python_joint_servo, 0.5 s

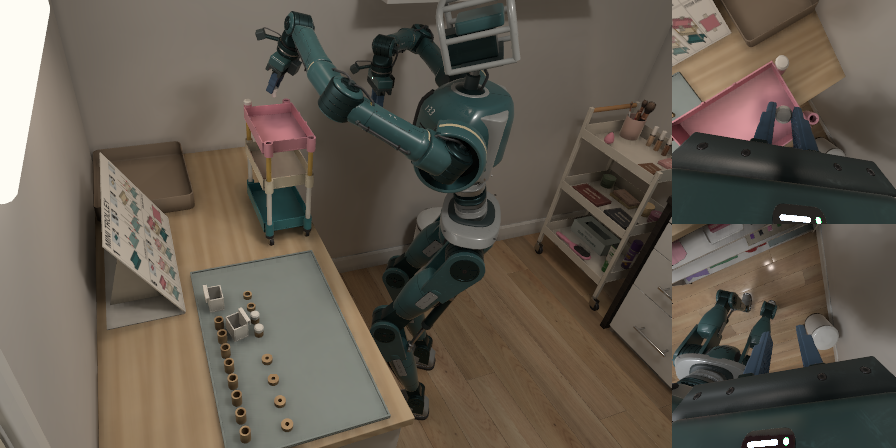R joints 107 58 -82 134 -69 99 49, 303 -197 297, 1 0 -100, 48 -88 0, 34. L joints 118 15 -93 70 -81 84 47, 575 33 422, 39 -12 -91, -16 -99 6, 22. Torso joints 420. Base. Camera 86 1390 1049, 16 -77 -61, -97 -25 7
right.servo_j([1.861, 1.017, -1.435, 2.339, -1.201, 1.729, 0.858])
right.gripper.move(0.034)
left.servo_j([2.057, 0.262, -1.624, 1.216, -1.413, 1.474, 0.824])
left.gripper.move(0.022)
torso.move(0.420)
base.move(0.000, 0.000, 0.000)

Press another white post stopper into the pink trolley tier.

right.servo_j([1.862, 1.016, -1.434, 2.338, -1.199, 1.730, 0.859])
left.servo_j([2.024, 0.220, -1.591, 1.335, -1.432, 1.369, 0.674])
left.gripper.move(0.000)
